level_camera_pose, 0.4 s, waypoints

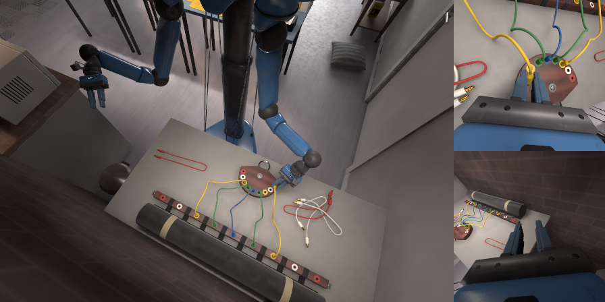R -562 706 558, 15 42 -89, -99 0 -17, 27. L 227 984 278, -56 77 -31, -68 -21 71, 14. Base. Camera 1080, -1 90 43, 100 1 0
R360676389515542411401500483027 L557746319444577469432479571014 B500500500

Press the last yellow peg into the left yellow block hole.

L549747318434548442432496573000
